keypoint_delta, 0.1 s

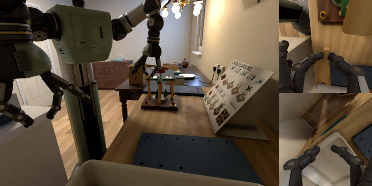R -222 130 270, 1 100 1, 74 -2 67, 23, tips 0 -21 145, 23 102 129, 0 19 147, -23 102 129. L 45 137 715, -14 99 2, 95 14 -29, 8, tips 0 15 145, 23 -83 143, 0 -10 147, -23 -83 143. Base. Camera 371, -2 32 95, 100 5 0

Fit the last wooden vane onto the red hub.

R500500500504500503497501497t500500501i500501500m500500500r500501500 L507480530494498506512500511t500494498i500500500m500509496r500500500 B500500500
